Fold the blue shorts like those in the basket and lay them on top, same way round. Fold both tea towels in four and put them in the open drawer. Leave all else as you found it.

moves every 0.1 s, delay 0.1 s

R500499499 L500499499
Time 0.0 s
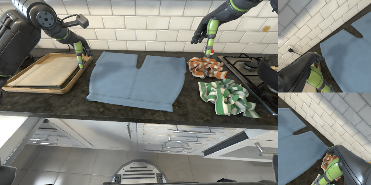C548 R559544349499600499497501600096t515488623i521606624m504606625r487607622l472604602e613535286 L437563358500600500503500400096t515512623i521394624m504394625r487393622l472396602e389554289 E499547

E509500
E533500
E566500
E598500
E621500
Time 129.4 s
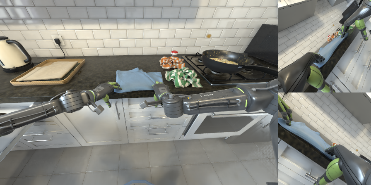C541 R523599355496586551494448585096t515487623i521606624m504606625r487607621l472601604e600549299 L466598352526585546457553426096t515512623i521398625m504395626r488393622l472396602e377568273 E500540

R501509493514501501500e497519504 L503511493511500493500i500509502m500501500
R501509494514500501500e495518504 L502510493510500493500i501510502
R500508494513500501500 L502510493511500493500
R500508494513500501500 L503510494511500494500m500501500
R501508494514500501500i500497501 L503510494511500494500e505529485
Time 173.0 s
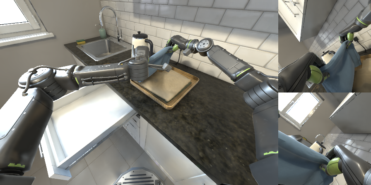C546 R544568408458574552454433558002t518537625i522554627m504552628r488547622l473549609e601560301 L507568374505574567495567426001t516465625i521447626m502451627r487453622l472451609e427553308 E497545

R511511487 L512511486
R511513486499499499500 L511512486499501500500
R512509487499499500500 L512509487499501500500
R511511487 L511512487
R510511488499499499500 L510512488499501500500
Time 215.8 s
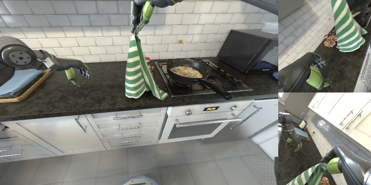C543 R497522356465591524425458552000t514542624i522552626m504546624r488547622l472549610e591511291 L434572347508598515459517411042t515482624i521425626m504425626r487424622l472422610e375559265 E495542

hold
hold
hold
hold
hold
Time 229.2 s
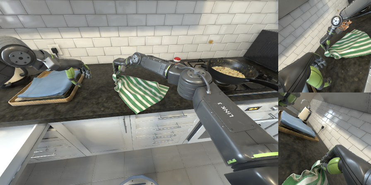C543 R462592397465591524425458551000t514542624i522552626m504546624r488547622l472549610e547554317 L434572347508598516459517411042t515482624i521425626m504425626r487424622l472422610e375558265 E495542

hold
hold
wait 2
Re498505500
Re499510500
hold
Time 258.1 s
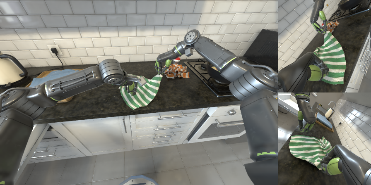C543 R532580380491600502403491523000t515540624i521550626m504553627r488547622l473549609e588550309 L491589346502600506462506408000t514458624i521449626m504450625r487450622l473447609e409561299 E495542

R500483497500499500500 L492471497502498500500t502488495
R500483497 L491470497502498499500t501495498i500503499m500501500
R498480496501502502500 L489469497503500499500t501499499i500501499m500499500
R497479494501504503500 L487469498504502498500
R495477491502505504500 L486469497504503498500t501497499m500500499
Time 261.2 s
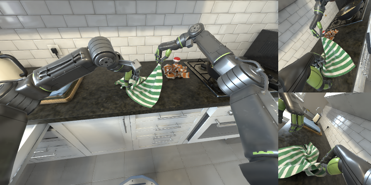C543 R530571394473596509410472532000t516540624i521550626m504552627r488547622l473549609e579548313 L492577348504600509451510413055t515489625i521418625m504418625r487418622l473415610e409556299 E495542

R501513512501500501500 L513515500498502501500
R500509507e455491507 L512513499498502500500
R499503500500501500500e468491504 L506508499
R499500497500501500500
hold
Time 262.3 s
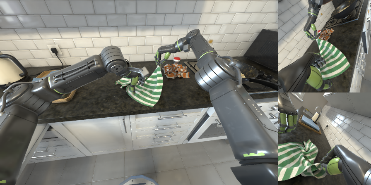C543 R531576400472595510410470532000t516540624i521550626m504552627r488547622l473549609e560545316 L498584348503600505449506414055t515489625i521418625m504418625r487418622l473415610e414559301 E495542

hold
hold
R500502497e516509499 L506501500
R501506495e530515499 L512505501500499501500
R504510494500500499500e526515498 L516508502499498501500e515499505
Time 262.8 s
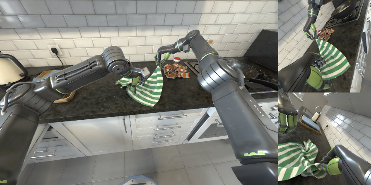C543 R531577400472596510410471532000t516540624i521550626m504552627r488547622l473549609e563547316 L500584349503600505449506414055t515489625i521418625m504418625r487418622l473415610e415559302 E495542

R504512493e518511499 L517508503
R502511494500500500500e515509497 L517508503500498500500
R503515493499500499500e512511498 L516511503500497500500
R503515493 L516511503500497500500
R504518493500500499500 L516514502499498501500
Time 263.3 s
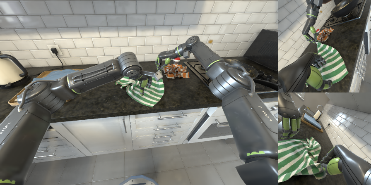C543 R533586397474596509409473533000t516540624i521550626m504552627r488547622l473549609e577555314 L510591351502600504453504412055t515489625i521418625m504418625r487418622l473415610e425561305 E495542

R505516493500500499500 L514513502499498501500
R505517492499500499500 L512513502499498500500
R504516492499500498500 L510512502499498500500
R503515493 L508511501499498500500
R504514493 L506511500499498500500
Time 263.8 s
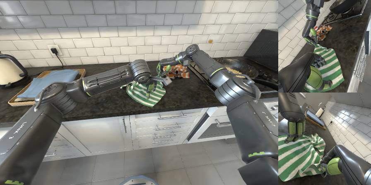C543 R536595394477597508409475533000t516540624i521550626m504552627r488547622l473549609e582560312 L516598353501600502456502410055t515489625i521418625m504418625r487418622l473415610e432563306 E495542

R504512494 L505509500
R502506496 L503504500500499501500
L500501499
hold
hold
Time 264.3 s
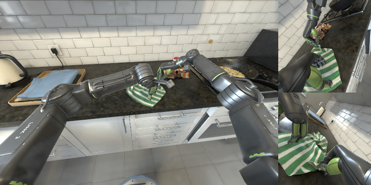C543 R537599392477597508409475533000t516540624i521550626m504552627r488547622l473549609e586563311 L518602353500600501458501409055t515489625i521418625m504418625r487418622l473415610e435565307 E495542

hold
R499499498
hold
L499501499
L499505499
L499509499
L499512499
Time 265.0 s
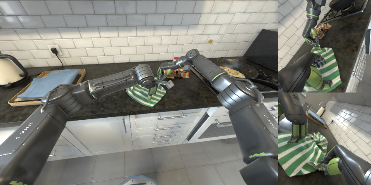C543 R537599392477597508409475533000t516540624i521550626m504552627r488547622l473549609e586563311 L518603353500600501458501409055t515489625i521418625m504418625r487418622l473415610e435566307 E495542

L499513499
L499513499
L499512499
L499510499
L499506499
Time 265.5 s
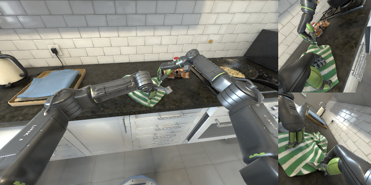C543 R537599392477597508409475533000t516540624i521550626m504552627r488547622l473549609e586563311 L518610353499600501458500409055t515489625i521418625m504418625r487418622l473415610e435570306 E495542

hold
L499502498t500499500
hold
hold
Lt501495500i500505500m500505500r500505500l500504500
hold
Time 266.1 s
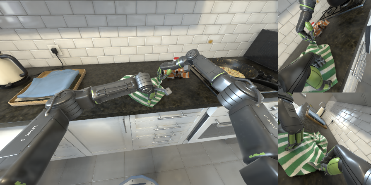C543 R537599392477597508409475533000t516540624i521550626m504552627r488547622l473549609e586563311 L518612353500600501458500409055t515489624i521418625m504418625r487418622l473415610e435571306 E495542

Li500505500m500505500r500505500
Lt500495500i500505500m500505500r500505500l500503500
Li500505500m500505500r500505500l500503500
Lt500495500i500505500m500505500r500505500l500503500
Lt501495500i500505500m500505500r500505500l500503500
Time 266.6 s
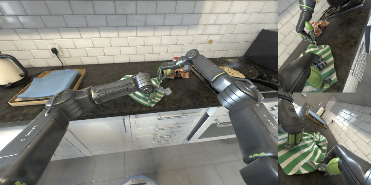C543 R537599392477597508409475533000t516540624i521550626m504552627r488547622l473549609e586564311 L518612353500600501458501409042t514484624i521426625m504428625r487427622l473422610e435571306 E495542

Lt501495500i500505500m500505500r500505500l500503500
Lt501495500i500505500m500505500r500505500l500504500
Lt500495500i500505500m500505500r500505500
Lt500494500i500505500m500505500r500505500l500504500
Lt500494500i500505500m500505500r500505500l500504500
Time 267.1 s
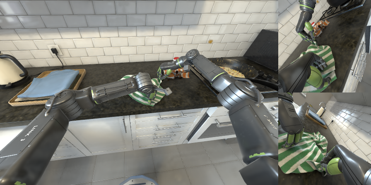C543 R537599392477597508409475533000t516540624i521550626m504552627r488547622l473549609e586563311 L518612353500600501458501409031t514480625i521433626m504434625r487434622l473427610e435571306 E495542

Lt501494500i500506500m500505500r500505500l500504500
Lt501494500i500506500m500505500r500505500l500505500
Lt501494500i500506500m500505500r500505500l500505500
Lt501494500i500506500m500506500r500505500l500506500
Lt500494500i500506500m500506500r500506500l500506500
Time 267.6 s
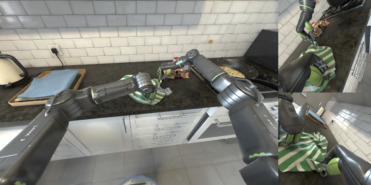C543 R537599392477597508409475533000t516540624i521550626m504552627r488547622l473549609e586563311 L518612353500600501458501409015t515472625i521442626m504442626r487442622l472434610e435571306 E495542

Lt500493500i500507500m500506500r500506500l500506500
Lt501496499i500508499m500506499r500506500l500506500
Li500502499m500507499r500506500l500506500
Lt502491498i499506498m500503499l500510500
Lt503477493i499511495m501505497
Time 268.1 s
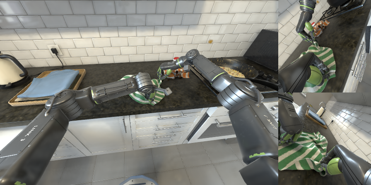C543 R537599392477597508409475533000t516540624i521550626m504552627r488547622l473549609e586563311 L518611353500600501458501409004t515470625i521451625m504450626r487452622l472446610e435571306 E495542

Lt504465486i498516492m501507495
Lt504463483i498519491m501510495
Lm501509495
Lm501510495
L498503499500500500500t503466483i498521490
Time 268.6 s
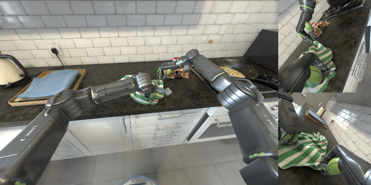C543 R537599392477597508409475533000t516540624i521550626m504552627r488547622l473549609e586563311 L519611353500600501458501409000t516463624i521450626m504450625r487453622l472451610e435571306 E495542

Lm500511495
Lt504465483
hold
Li498522489
Lt504464482
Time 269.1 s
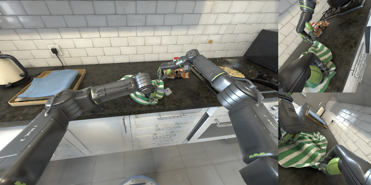C543 R537599393477597508409475533000t516540624i521550626m504552627r488547622l473549609e586564311 L519611353500600501458501409000t516463624i521449626m502452625r487453622l472451610e435571306 E495542

hold
hold
hold
Lm503509495
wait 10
L499500498
L498496498
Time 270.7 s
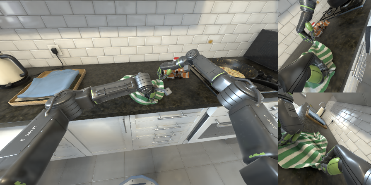C543 R537599393477597508409475533000t516540624i521550626m504552627r488547622l473549609e586563311 L518611354500600501458501409000t517463624i521449626m506451625r487453622l472451610e435571306 E495542

L499492498
L499489498
L499487498
L498486499
L498487499e499491501
